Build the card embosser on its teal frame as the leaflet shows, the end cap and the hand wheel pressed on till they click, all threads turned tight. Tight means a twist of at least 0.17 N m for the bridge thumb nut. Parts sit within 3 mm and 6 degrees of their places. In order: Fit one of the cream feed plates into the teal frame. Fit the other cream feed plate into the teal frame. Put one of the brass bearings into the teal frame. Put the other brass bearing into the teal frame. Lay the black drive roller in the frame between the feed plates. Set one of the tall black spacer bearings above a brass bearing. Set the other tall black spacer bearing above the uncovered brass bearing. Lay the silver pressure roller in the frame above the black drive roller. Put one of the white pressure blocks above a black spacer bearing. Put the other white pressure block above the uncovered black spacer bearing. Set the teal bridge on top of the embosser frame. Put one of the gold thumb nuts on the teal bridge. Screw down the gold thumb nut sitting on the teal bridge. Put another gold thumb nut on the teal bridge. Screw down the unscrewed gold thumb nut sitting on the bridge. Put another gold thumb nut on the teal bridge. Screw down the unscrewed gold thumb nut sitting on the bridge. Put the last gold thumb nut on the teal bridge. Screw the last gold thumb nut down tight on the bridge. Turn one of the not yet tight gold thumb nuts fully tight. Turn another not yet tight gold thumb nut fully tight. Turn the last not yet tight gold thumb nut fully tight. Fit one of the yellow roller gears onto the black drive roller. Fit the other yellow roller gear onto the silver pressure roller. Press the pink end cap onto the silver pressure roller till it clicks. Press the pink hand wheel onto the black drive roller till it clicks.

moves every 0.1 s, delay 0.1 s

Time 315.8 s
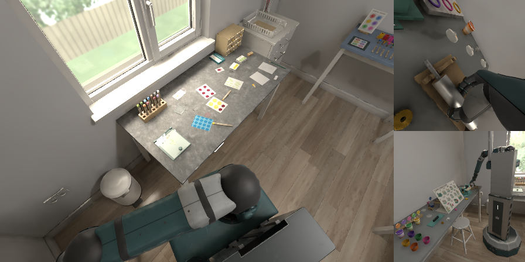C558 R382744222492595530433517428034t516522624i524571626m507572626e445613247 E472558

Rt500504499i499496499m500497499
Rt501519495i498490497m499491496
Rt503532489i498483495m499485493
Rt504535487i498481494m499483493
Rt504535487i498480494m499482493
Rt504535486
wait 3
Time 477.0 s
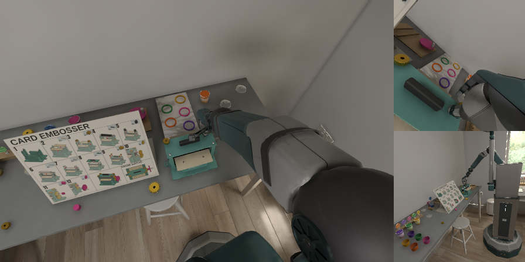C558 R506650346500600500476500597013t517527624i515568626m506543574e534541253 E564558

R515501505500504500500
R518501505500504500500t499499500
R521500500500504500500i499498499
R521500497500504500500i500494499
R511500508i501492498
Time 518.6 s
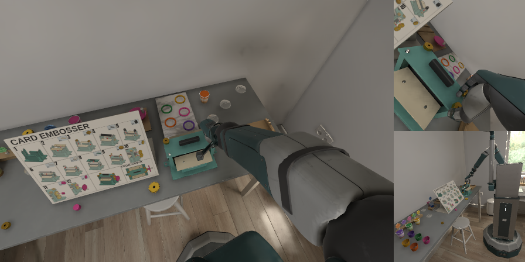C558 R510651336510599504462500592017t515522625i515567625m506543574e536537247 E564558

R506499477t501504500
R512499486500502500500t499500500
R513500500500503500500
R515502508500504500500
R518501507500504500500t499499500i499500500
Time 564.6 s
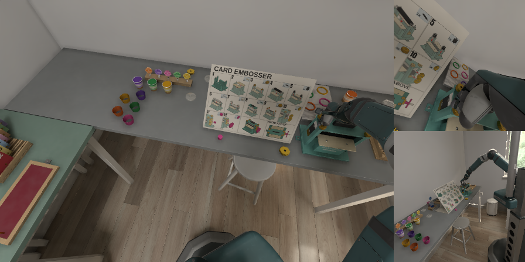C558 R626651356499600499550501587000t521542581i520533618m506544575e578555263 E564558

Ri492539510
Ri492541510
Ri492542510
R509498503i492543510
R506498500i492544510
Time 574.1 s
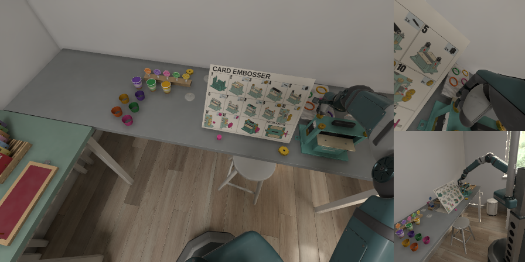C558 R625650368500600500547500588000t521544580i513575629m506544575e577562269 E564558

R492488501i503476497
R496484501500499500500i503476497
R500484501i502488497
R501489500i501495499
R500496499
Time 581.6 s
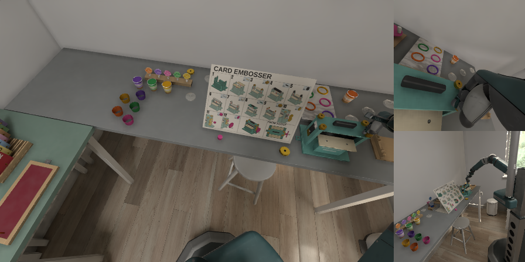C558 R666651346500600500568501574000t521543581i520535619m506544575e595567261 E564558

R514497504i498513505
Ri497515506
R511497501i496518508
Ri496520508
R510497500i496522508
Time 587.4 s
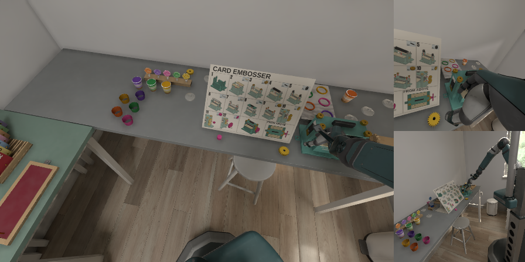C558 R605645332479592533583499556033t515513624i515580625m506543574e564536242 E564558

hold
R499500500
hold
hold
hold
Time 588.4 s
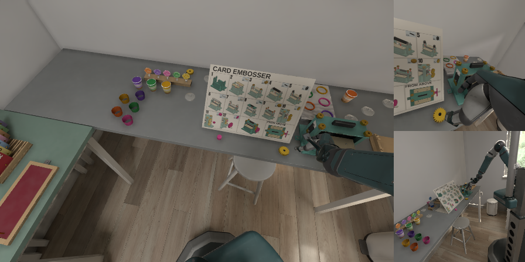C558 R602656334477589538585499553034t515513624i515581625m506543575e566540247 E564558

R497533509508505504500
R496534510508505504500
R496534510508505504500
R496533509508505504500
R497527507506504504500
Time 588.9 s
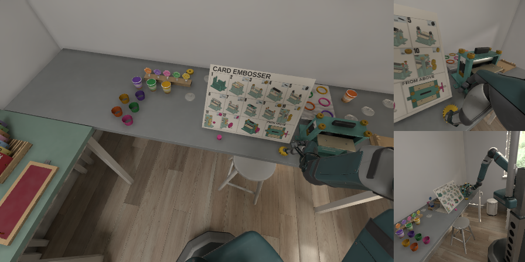C558 R600675340475580554590499544034t515513624i515581625m506543575e573555264 E564558

R498520505504503503500
R499509503
R500503500
R500500499501500500500
hold
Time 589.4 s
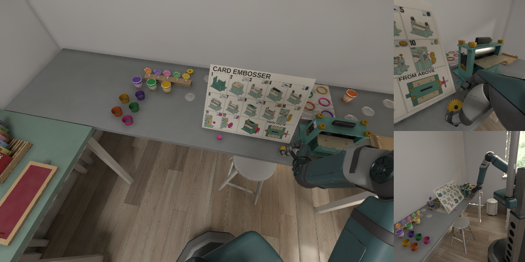C558 R599680342474578557591500541034t515513624i515581625m506543575e574560268 E564558

R500500500
hold
hold
R500508500
R500515500
R500517500
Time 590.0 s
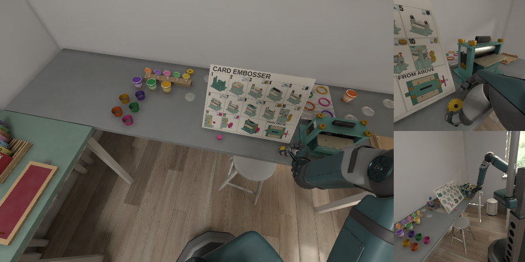C558 R599683342474577558591500541034t515513624i515581625m506543575e575561269 E564558

R500514500
R501508500
hold
hold
Rt499505500i500495500
hold
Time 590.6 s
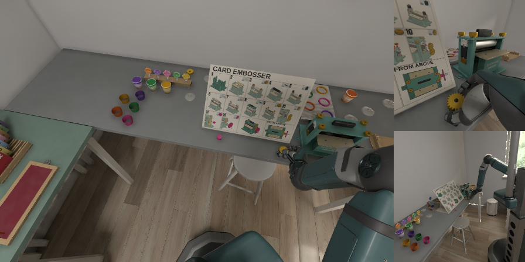C558 R599687342474577558591500541034t516513624i516580625m506543575e576565272 E564558

hold
Rt498505500i499495500
Ri499495500
Rt498504500i499495500
Rt499505500i500494500
Rt499505500i500494500
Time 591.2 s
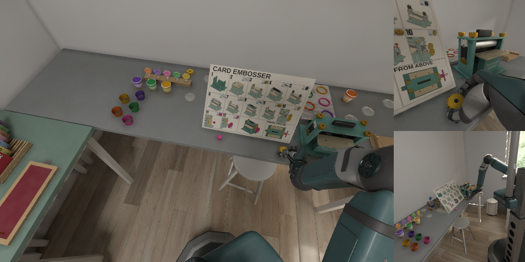C558 R600687342474577558591499541024t516519625i515573626m506543575e576565272 E564558

Rt499505500i500493500
Rt499504499i500495499m500500499
Rt499510498i501489497m500500497
Rt500516496i502484495
Rt500517496i502484496m500500497
Ri502484496m500500497
R500501500m500500497
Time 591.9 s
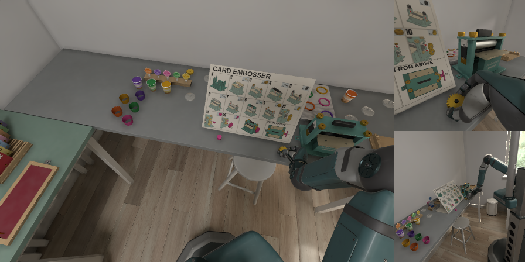C558 R599687342474577558591500541020t517521624i516570625m506543570e576565272 E564558

Rm500500497
hold
R500496500m500500497
R500486500
R500477500t500514497i501486497m500500497
R500474499t500509498i500491498m500500497
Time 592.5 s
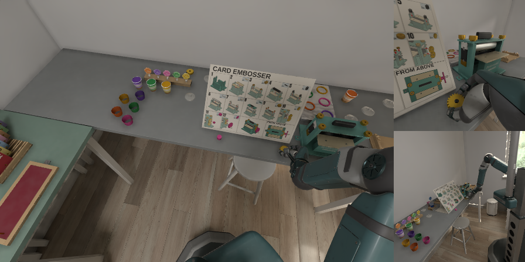C558 R599682342474577558591500541020t516521624i516570625m506543565e575561269 E564558

R501475499t500507499i500493499m500501498
R500475500
R501474500t500508499
R501475499
R503476497500501500500
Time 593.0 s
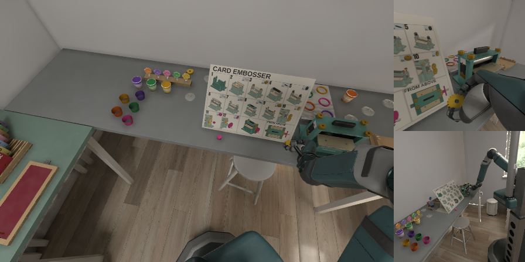C558 R600670342474577558591500541021t516521624i515571626m506544563e572553263 E564558

R506476496
R509478494500502500500
R512480492500503500500
R515483490500504500500
R517486489500504500500
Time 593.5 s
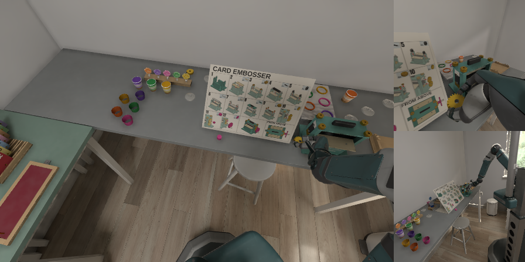C558 R604658339476577559593500538021t516521624i515571626m506544563e570545255 E564558

R519490487500505500500
R520493486500505500500
R520496485499505500500
R520498484499505500500
R520499483500505500500
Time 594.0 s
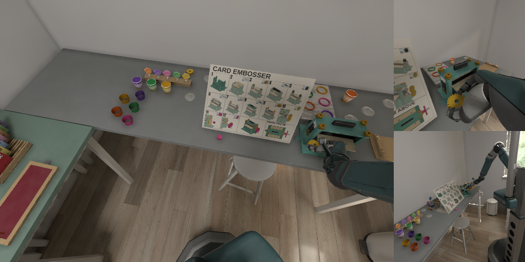C558 R615654331482578560596500529021t516521624i515571626m506544563e572542248 E564558

R520499483500505500500
R519499483500505500500
R519499483500505500500
R519499482500505500500
R519499481500505500500
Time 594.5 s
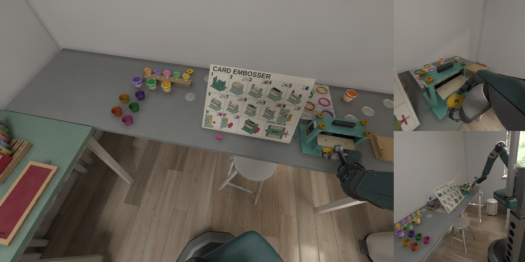C558 R624654323487577562598500521021t516521624i515571626m506544563e574541245 E564558

R518499481500505500500
R518499481500505500500
R518499481500506500500
R517499480500506500500
R516499480500505500500
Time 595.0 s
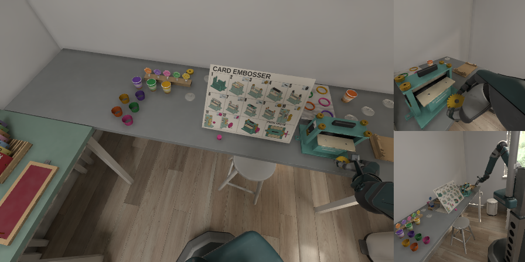C558 R634653314493577563599500511021t516521624i515571626m506544563e576540241 E564558

R516499479500505499500
R516499479500505500500
R516499479500506500500
R515499479500506500500
R514499479500505500500
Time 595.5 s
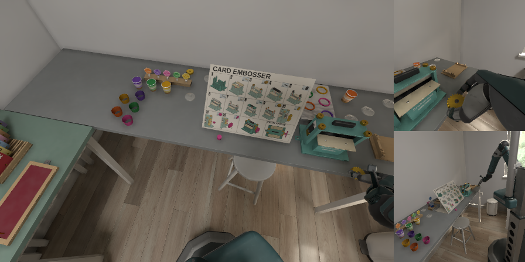C558 R642653303499577564600500501021t516521624i515571626m506544563e578539237 E564558

R514499478500505500500
R514499477500505500500
R514499477500505500500
R513499477500506500500
R512499477500506500500
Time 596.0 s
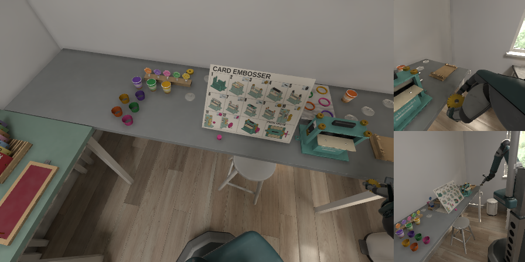C558 R649652292506577563600500491021t516521624i515571626m506544563e580538233 E564558

R512499477500505500500
R512499477499505500500
R511499477500505500500
R510499476500506500500
R510499475500506500500
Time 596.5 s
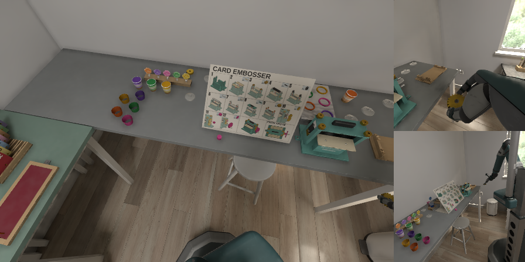C558 R655652280512577563598500481021t516521624i515571626m506544563e581537228 E564558

R509499475500506500500
R509499475500506500500
R509499476500505500500
R508499476500505499500
R507499475500506500500
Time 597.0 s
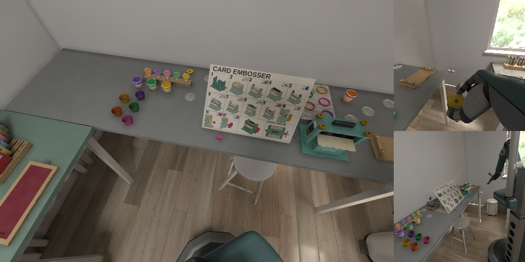C558 R660651267518577561596500471021t516521624i515571626m506544563e581537224 E564558

R507499474500506500500
R506499474499506500500
R506499474499506500500
R505499475500506500500
R505499475500506500500
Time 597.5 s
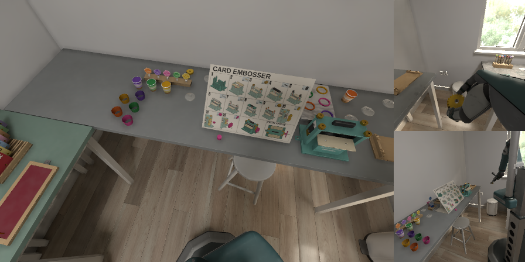C558 R663651254525577559592500461021t516521624i515571626m506544563e581536219 E564558

R504499476500505500500
R503499478499505500500
R502500484
R501500492500502500500
hold
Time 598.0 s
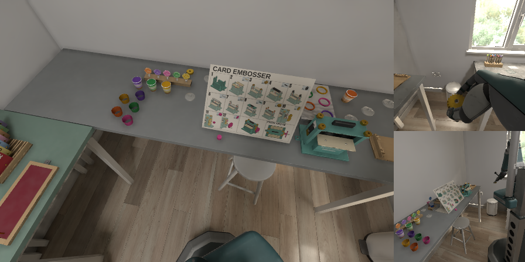C558 R665650244529577556589500454021t516521624i515571626m506544563e581535216 E564558

hold
B500500501
B506500508
B516500522
R502501501 B528501543
R502501502 B539503564
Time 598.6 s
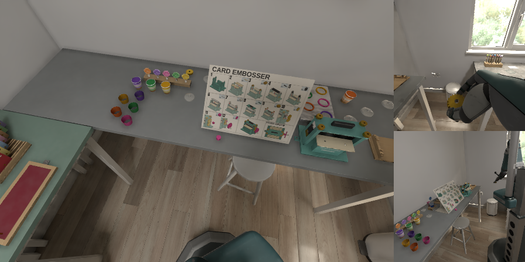C558 R665650244530577557589500454021t516521624i515571626m506544563e581535216 E564558

R500500502 B547504577
B551505581
R500501501 B553506583
R500500501 B553506580
B550506572
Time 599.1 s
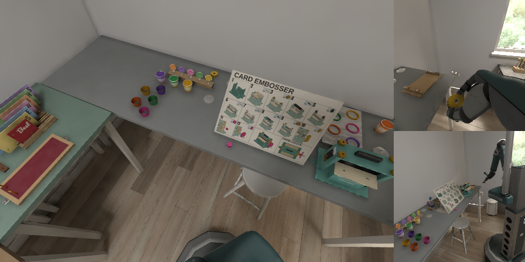C558 R664650245529577557589500454021t516521624i515571626m506544563e580535216 E564558

B543505561
B533504547
R499499499 B522503529
R499499498 B510503512
hold
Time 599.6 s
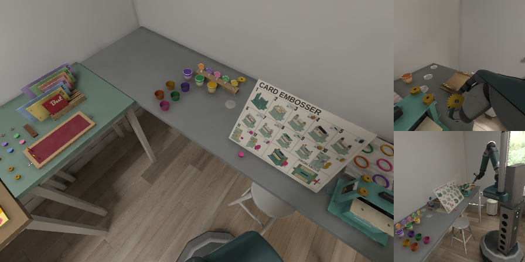C558 R665650244529577557589500454021t516521624i515571626m506544563e580535216 E564558

R499499498
hold
hold
hold
hold
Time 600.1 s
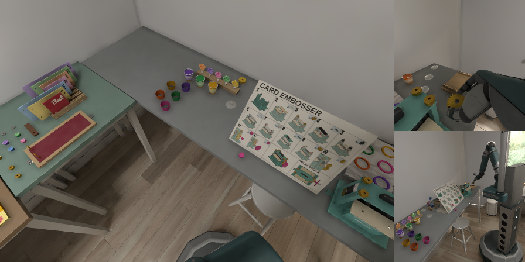C558 R665650244529577556589500454021t516521624i515571626m506544563e580535216 E564558

B500500500
hold
hold
R503493509500498500500
R506487520500496500500
R508481531500494500500
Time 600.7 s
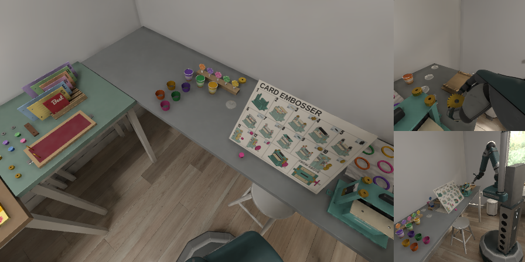C558 R665649245529577557589500455021t516521624i515571626m506544563e580535216 E564558

R509480537500493500500
R507492530500494500500t501509498i502491498
R504507519500496500500t501510498i502489498
R502509509t501512498i502488497
R500504503t500508499i500492499m500501499
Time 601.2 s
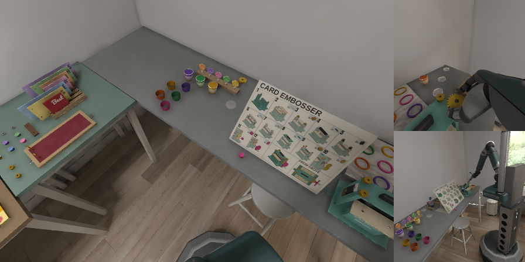C558 R669645260523577559593500464021t516521624i516570626m506544563e580536220 E564558

Rm500501500
hold
Rt501508499i501492498
hold
hold
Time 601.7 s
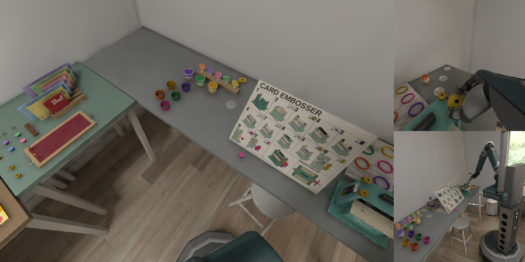C558 R669646260523577559593500464022t516521625i515570626m506545563e580536220 E564558

hold
R501503500
R501506500
R501505500
R500502500
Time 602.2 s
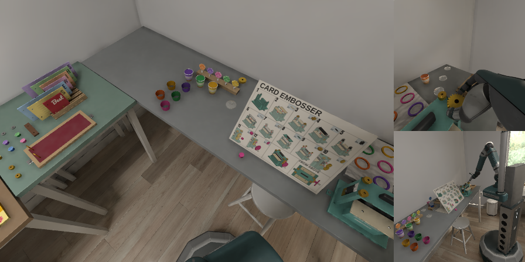C558 R669647260523577559593500464022t516521625i515570625m506545563e582536220 E564558

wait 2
Rt500506499i501494499
Rt500502500i500498500
Rt500499500i500501500
Rt500497500i500503500
Rt500495500i500505500
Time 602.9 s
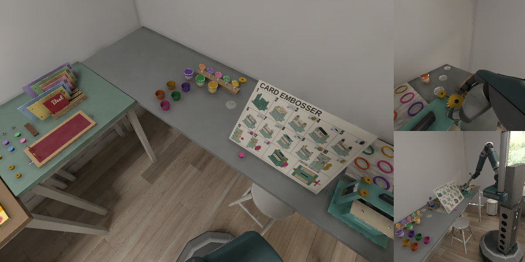C558 R669647260523577559593500464024t516519625i515572626m506545563e582536221 E564558

Rt499494500i500507500m500499505
Rt499497500i500505500m500500506
Rm500500506
Rm500500505
Rt500501500m500499504
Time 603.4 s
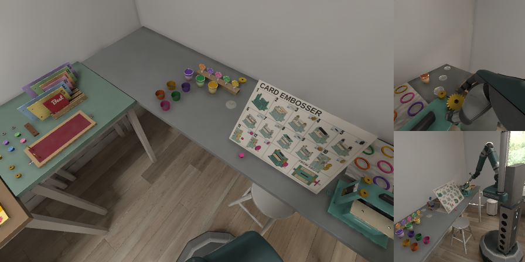C558 R669647260523577559593500464032t515514625i515579626m506545570e582536221 E564558

Rm500499503
Rm500499502
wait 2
R499501499503502498500
R499501499506504496500
R498502499510505494500
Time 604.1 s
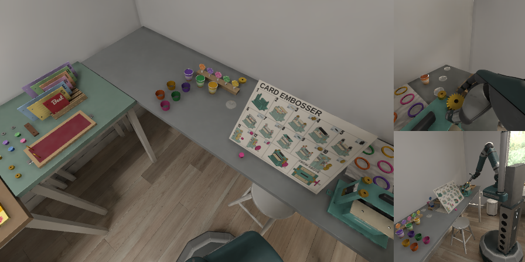C558 R669647260525575561593499463031t516515625i515579626m506543574e582537221 E564558

R498503498513506492500
R497503498515506490500
R498503498515506490500
R498504498515505490500
R498504498515504489500
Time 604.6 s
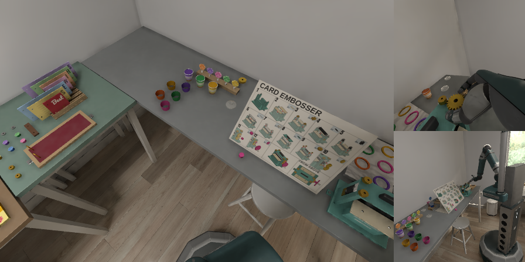C558 R669648260542553573588496452031t516515625i515579626m506543574e589541223 E564558

R498504499514503490500
R498503499513502491500
R498502499510502493500
R499501499506501496500
hold
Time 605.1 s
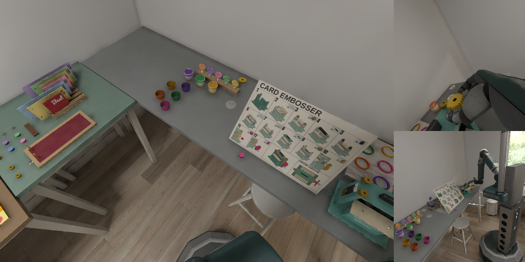C558 R668649259553529580584493447031t516515625i515579626m506543574e601551227 E564558

R500500500501500499500
hold
hold
Rt499505500i500495500
hold
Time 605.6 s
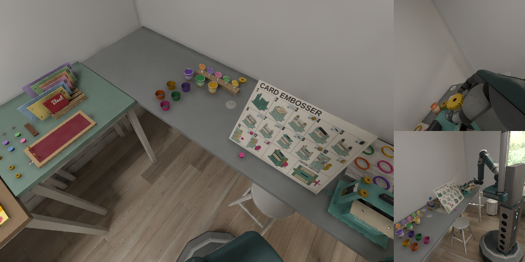C558 R668649259553527580584493447030t516515625i515579626m506543574e602552227 E564558

Rt500505500i501494500
Rt500505500i500494500
Rt500505500i500494500
Rt500501499i500498499
Rt501508498i501492498m500500499
Rt501515496i502485496m500500497
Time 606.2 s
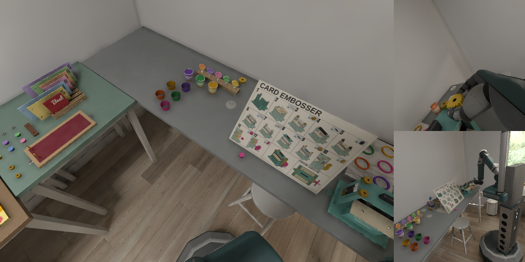C558 R668648259553527580584493447022t515521625i515572626m506543574e602552227 E564558

Rt501519496i502482496
Rm500500497
Rm500500497
Rt502518496m500500497
Rm500500497
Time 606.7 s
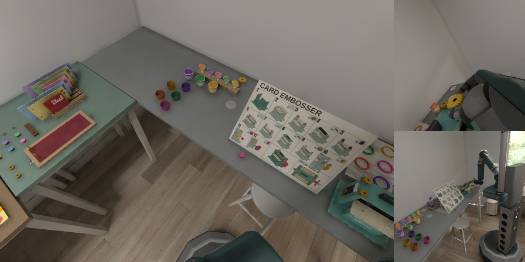C558 R668649259553527580584493447019t515522624i515571625m506543570e602552227 E564558

R500499499500500501500
R499494494500501504500m500500497
R499489490502503509500
R504490489504505517500m500500497
R510495491505506523500
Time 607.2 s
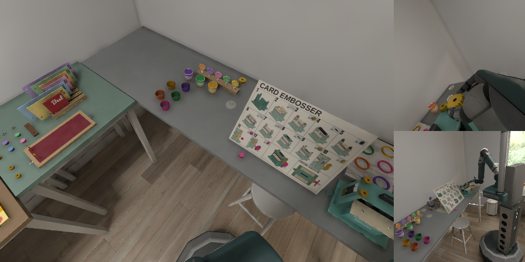C558 R668646257553530579583499445019t515522624i515571625m506543565e598548225 E564558

R514498492505508526500
R514498492505509527500m500501499
R514498491505510527500
R513498491504511527500
R513500491503511527500
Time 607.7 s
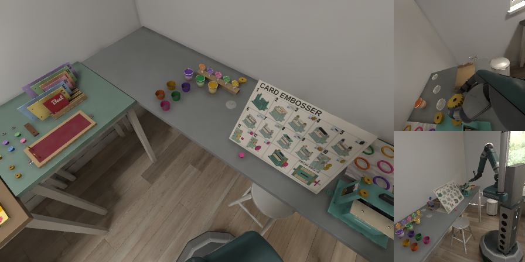C558 R675645253547546576562544435020t515522624i515571625m506544563e584537219 E564558

R513501492502512526500
R513506493501512526500
R512510496500513526500
R510516500499513527500
R509521503498512527500
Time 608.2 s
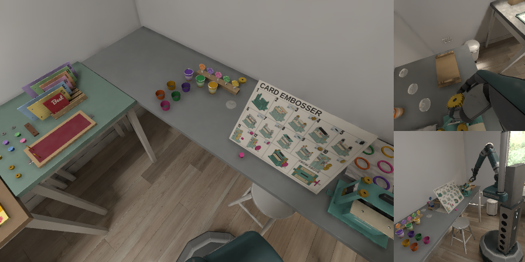C558 R680648250538562569524565428020t515523624i515571625m506544563e587539219 E564558

R509525505497512526500
R509526506495512526500
R508526507494512525500
R508526508493512524500
R507525509492511523500
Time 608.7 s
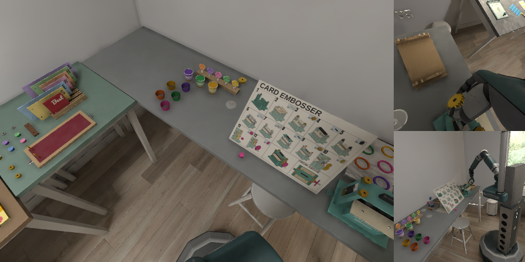C558 R684661252518580557476560424020t515523624i515571625m506544563e606555225 E564558

R504522509491510521500
R497513510494506513500
R491505510496502506500
R491500506
R496500502500500500500
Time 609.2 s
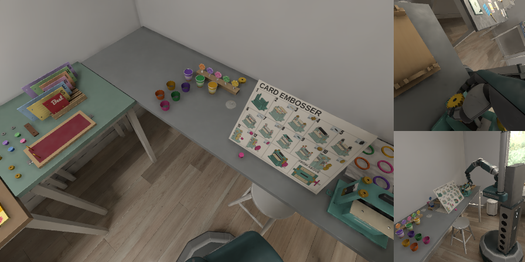C558 R684670257500589546450540423020t515523624i515571625m506544563e618574232 E564558

hold
hold
R500499500
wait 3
R499500501
R498500502
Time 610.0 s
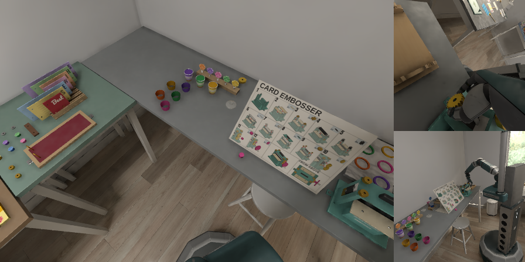C558 R683670258500589545450539423020t515523624i515571625m506544563e617574232 E564558

R496499503499501501500
R496499504
R496500504
R495500504
R495500504t501517496i503481495m500501500
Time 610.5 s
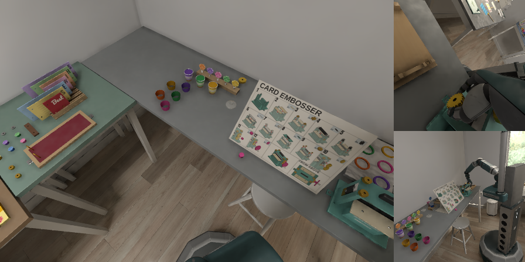C558 R681670259500590544449538423020t515523624i515571625m506544563e617573233 E564558

R495499504500500500500
R496500503500500501500
R496500503
R495500504499500501500
R495499504
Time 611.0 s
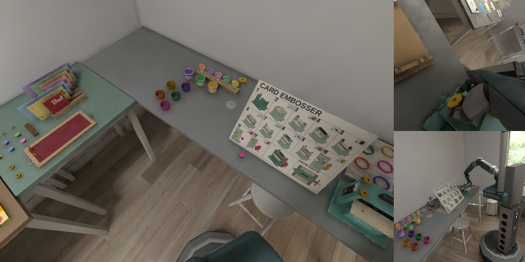C558 R679670261500590544449537423020t515523624i516571625m506545563e616572234 E564558

R496499503
R497500502
R498500502
hold
hold
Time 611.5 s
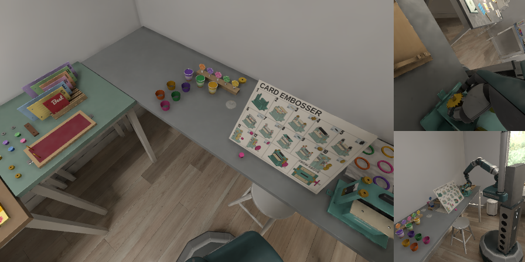C558 R677670263499590543448536422020t515523624i516571625m506545563e615571235 E564558

Rt501514497i501485496
Rt500505499i500494499
Rt500499500i500501500
Rt500497500i501503500
Rt500495500i501504500
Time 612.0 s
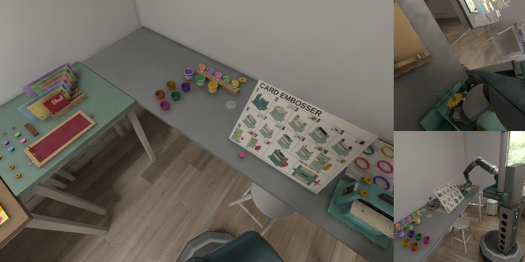C558 R677670263499590543448536422023t515521624i516573626m506545563e615571235 E564558

Rt500495500i500505500m500499505
Ri499503500m500499506
Ri499501500m500500506
Rm500500506
Rm500499505
